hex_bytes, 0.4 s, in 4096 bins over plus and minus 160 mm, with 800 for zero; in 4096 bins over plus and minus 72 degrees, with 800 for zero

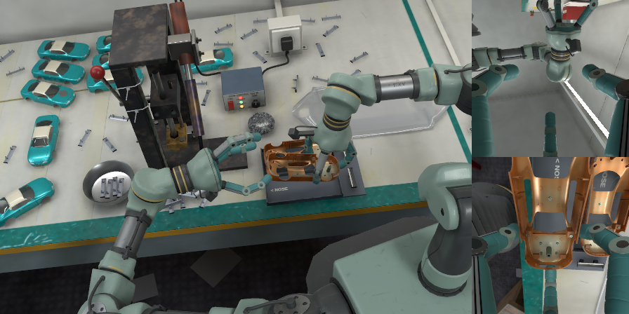R 93 1095 808, -17 98 -5, 40 11 91, 77, tips 0 -49 146, 40 23 146, -38 23 146. L -57 928 723, 95 0 32, -27 50 82, 93, tips 0 55 147, 47 -27 146, -47 -27 146. Base. Camera 1192, -9 79 61, 99 11 0

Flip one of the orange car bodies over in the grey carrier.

7C279D6DB97A9F67AC8FB800800800800800800800800800800802804800800800589800800800800800800800800800800800800
